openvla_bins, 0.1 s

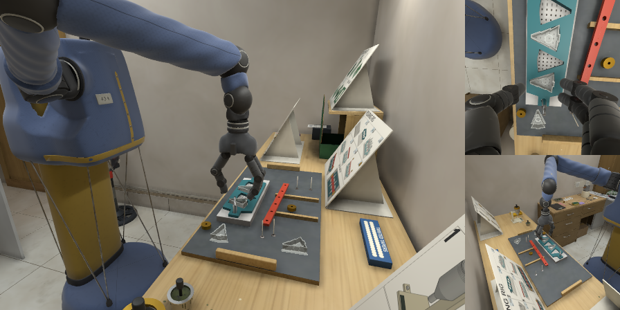R 16 102 783, 0 95 31, 95 9 -29, 63, tips 0 -44 177, 15 42 178, -15 42 178. Base. Camera 428, -2 -95 -31

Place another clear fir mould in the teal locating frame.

135 124 115 128 122 126 106 128 128 128 128 128 128 128 128 128 128 128 128
